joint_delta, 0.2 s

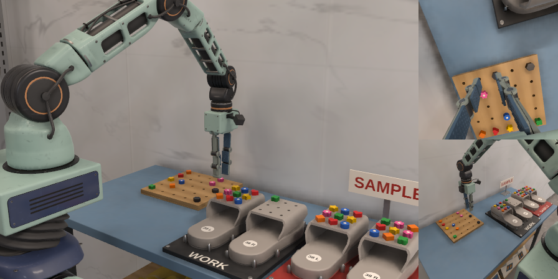R joints 14 54 18 81 -20 49 99, 609 -32 87, -1 -1 -100, -100 -1 1, 32. Torso joints 417. Base. Camera -497 -849 536, 76 60 -25, 61 -79 -1

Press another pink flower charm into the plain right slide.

R463533505459489506534500 B500500500
